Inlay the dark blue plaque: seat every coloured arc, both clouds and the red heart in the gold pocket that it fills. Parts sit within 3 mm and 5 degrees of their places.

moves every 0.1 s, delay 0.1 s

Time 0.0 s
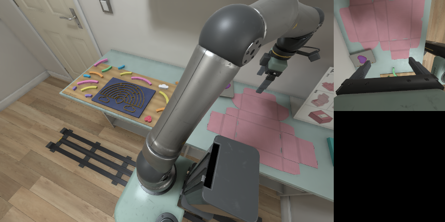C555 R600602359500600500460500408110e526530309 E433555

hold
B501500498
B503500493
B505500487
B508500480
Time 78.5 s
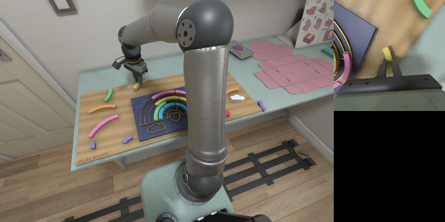C555 R463622381500600500420500560015e516531317 E483555

R514489470500490500500
R517493461500487500500
R519497456500486500500
R521499453500485499500
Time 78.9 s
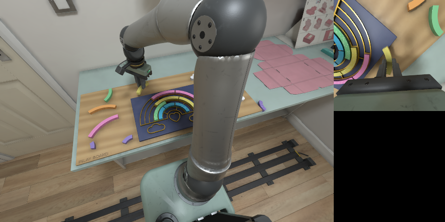C555 R470618366499600501411499546015e520524303 E483555

R521500452499485499500
R520502453499485500500
R518503459499487500500
R515503466499489500500
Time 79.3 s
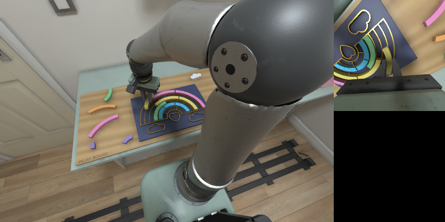C555 R479618346500600501403499525015e522518280 E483555

R511504476500492499500
R507503485500495499500
R503502493
hold
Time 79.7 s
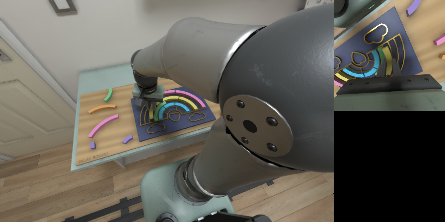C555 R483620336500600500401500514015e521518267 E483555

hold
hold
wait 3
R499504498
R499509496500499500500
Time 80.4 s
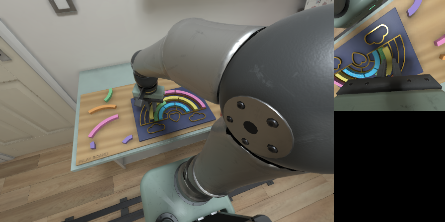C555 R483620336500600500401500514015e521518267 E483555

R499509497
R500507499
R500504500
hold
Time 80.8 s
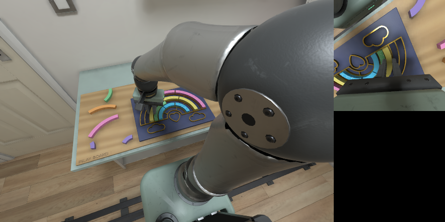C555 R483624335500600500401500513015e521518268 E483555

hold
R500500500500500500510
R500500500500500500508
hold
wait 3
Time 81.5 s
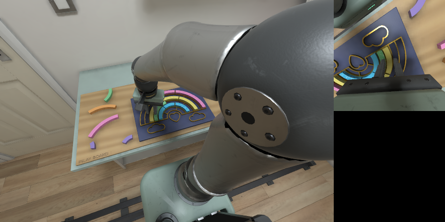C555 R482624335500600500401500513023e521518268 E483555

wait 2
R500489500
R498480500500500500515
R489485497
R477495494
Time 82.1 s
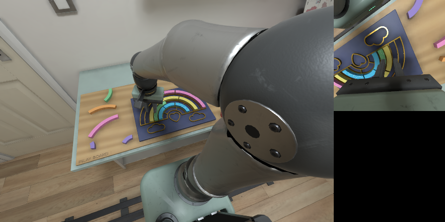C555 R482619335500600500401500513027e521518265 E483555

R463499491
R452499489500501500500
R446500487500506501500
R443500485500512501500
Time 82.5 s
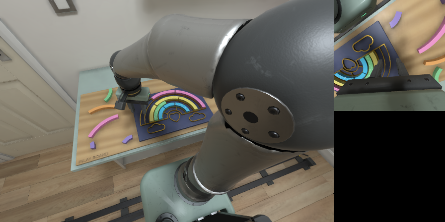C555 R467618331501600500401501514038e520518271 E483555

R442501485500518500500
R443503486500524500500e483510548
R449505488500524501500
R459506490500521501500
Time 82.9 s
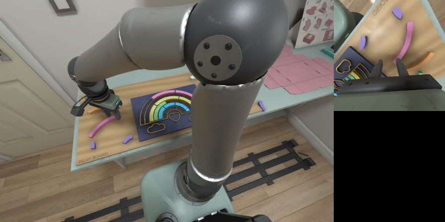C555 R441618325501600500408501540038e515521290 E483555

R471506492500516501500
R482505496500510501500
R492502499
hold
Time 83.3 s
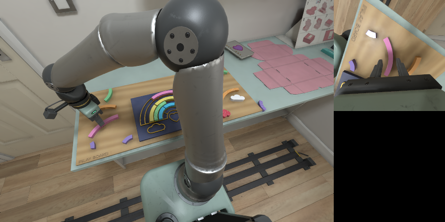C555 R427621322500600500421500561038e506525300 E483555

R500500500
hold
hold
R500500500500501500500
hold
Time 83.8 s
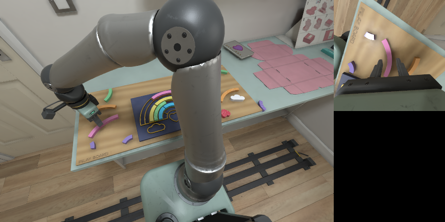C555 R427621322500600500421500561038e506525300 E483555

R500500500500500500500
R500501500
R500510500
R500518500
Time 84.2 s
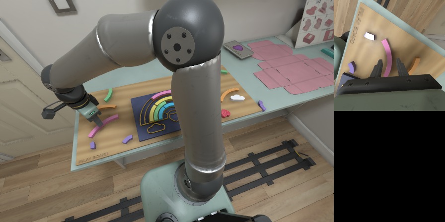C555 R426621322500600500421500562038e506525300 E483555

R500518500
R500513500
R500508500
R500504500
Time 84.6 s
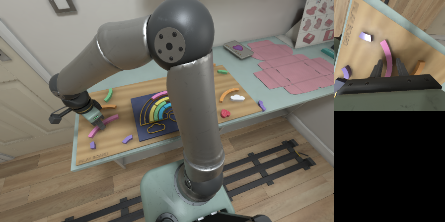C555 R427628322500600500421500562038e504526303 E483555

R500502500500501500500
hold
hold
R500500500500500500462
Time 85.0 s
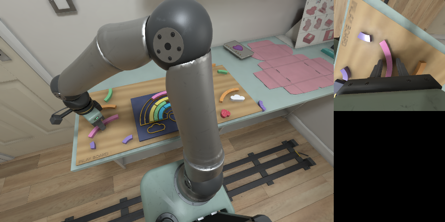C555 R427629322500600500422500562038e503527303 E483555

hold
hold
hold
hold
hold
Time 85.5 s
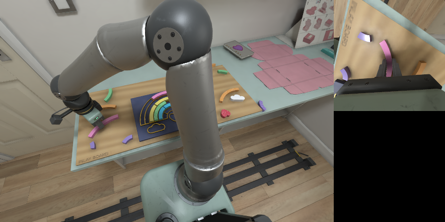C555 R427629322500600500422500562015e503527303 E483555

R500487500
R502476500500499500500
R510477503500497500500
R519484507500494500500
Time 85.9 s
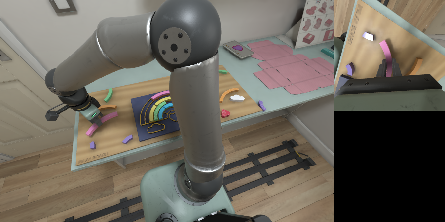C555 R427623322500600500421500561015e505525301 E483555

R530489511500490500500
R540493514500487500500
R545497516500485499500
R547499516500484499500
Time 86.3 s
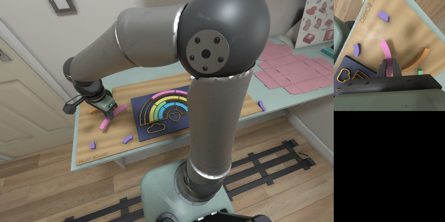C555 R442618327499600500412499547015e514521291 E483555

R548500517500485499500
R547501517500485500500
R542502515500486500500
R535502512500488499500
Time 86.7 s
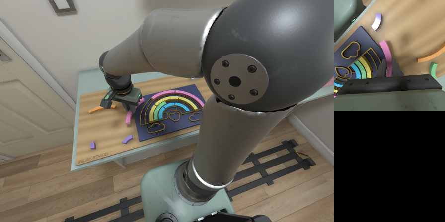C555 R463619334499600500403499526015e520518278 E483555

R524502508500492499500
R515502505500495499500
R507501503
hold
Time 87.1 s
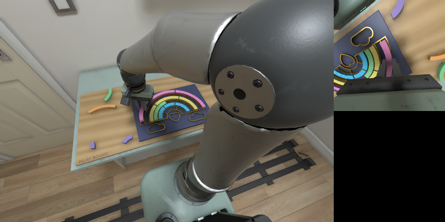C555 R473620337500600500401500515015e521518274 E483555

hold
hold
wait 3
R499507498
R499513496
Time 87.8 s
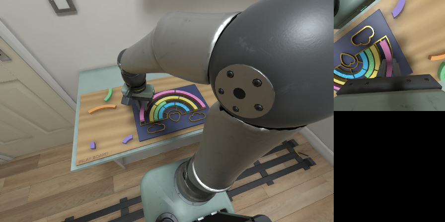C555 R473620338500600500401500515015e521518274 E483555

R499512497
R500508499
R500506500
R500505500
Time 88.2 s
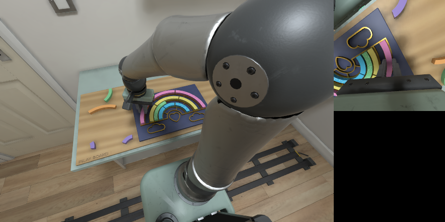C555 R473625336500600500401500515015e521518277 E483555

hold
hold
R500500500500500500510
R500500500500500500508
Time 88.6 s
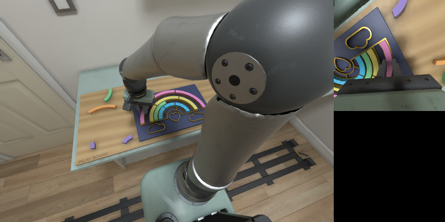C555 R473626336500600500401500515015e521518278 E483555

hold
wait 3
R500490500
R498480500500501500515
R490482501500506500500
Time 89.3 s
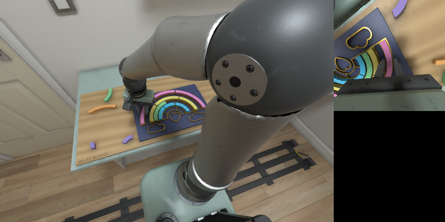C555 R473624336500600500401500515023e521518276 E483555

R479489504500513500500
R466494507500521500500
R456496508500528500500
R450499509500531501500e491509548
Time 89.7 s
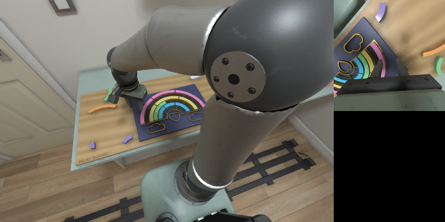C555 R463618338500600500406500534038e520518281 E483555

R448500509500533501500
R448501510500534500500
R448503509500533500500
R454505508500529501500
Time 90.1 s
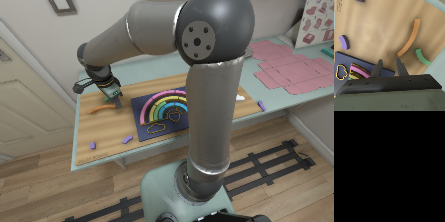C555 R441618342501600500434501575038e513524301 E483555

R462506507501524501500
R473505505501517501500
R484504503500511500500
R493502502
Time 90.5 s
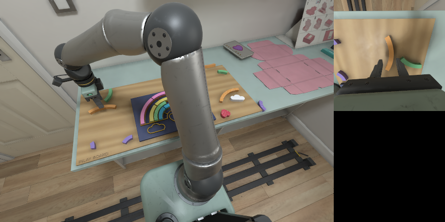C555 R424620345500600500465500594038e501531311 E483555

R498501501501501501500
hold
R500500500500500500500
hold
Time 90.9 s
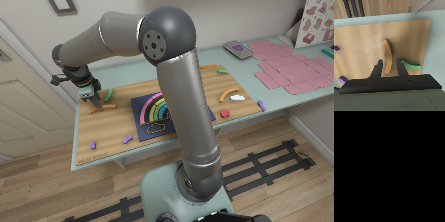C555 R422621346500600501469499595038e499531311 E483555

hold
hold
R500508500500501500500
R500517500
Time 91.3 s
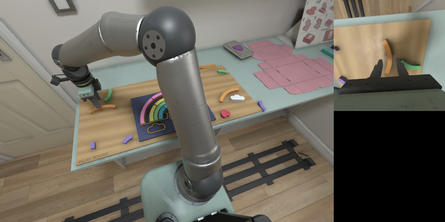C555 R422621346500600500470500595038e499532311 E483555

R500517500
R500512500
R500507500
R500504500
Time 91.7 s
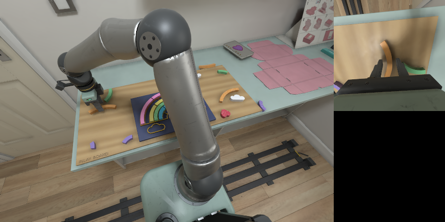C555 R422628346500600500470500595038e498533313 E483555

hold
hold
R500500500500500500462
hold
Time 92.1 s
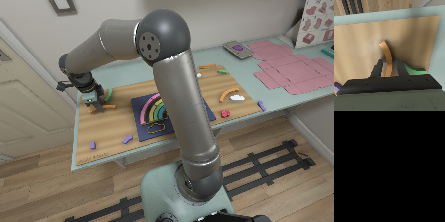C555 R422628346500600500470500595038e497533313 E483555

hold
hold
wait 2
R500487500
R502476501e509495495
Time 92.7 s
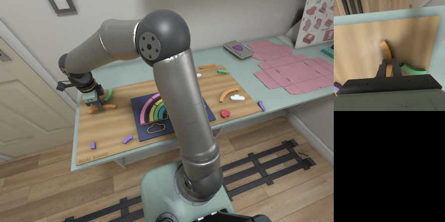C555 R422628346500600500470500595016e497533313 E483555

R512477502500501500500
R524485505
R538489507500502500500
R549493510500503500500
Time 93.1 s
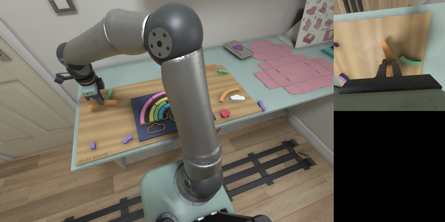C555 R427619347500600500471500596015e503529309 E483555

R555496511500503500500
R557499512500503500500
R559500512500503499500
R559500512499503499500
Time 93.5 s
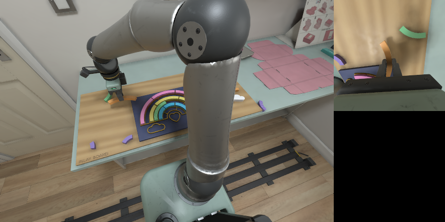C555 R451617352499600501476499597016e515523299 E483555

R559500512499503500500
R560500512500503500500
R559500512500503499500
R557501512500503499500
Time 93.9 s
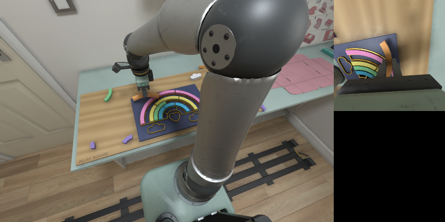C555 R477618357499600500480500598016e521519288 E483555

R551503510500503499500
R542504508500503500500
R529504506
R519503504500501499500
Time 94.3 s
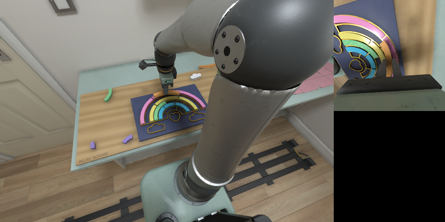C555 R500619361499600500485500599016e525519285 E483555

R509501502
R502500501
hold
hold
